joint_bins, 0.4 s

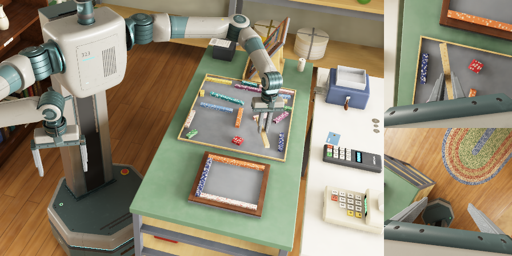R joints 102 65 -86 119 -78 101 -97, 491 -360 271, -1 0 -100, -47 -88 0, 128. L joints 86 65 -98 88 -91 78 -11, 599 514 70, 0 0 -100, -56 -83 0, 18. Torso joints 723. Base. Camera 1532 -737 1341, -57 51 -64, 64 77 4

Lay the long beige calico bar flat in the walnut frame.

128 128 128 128 128 128 128 255 132 95 133 123 128 139 135 1 128 128 128 128
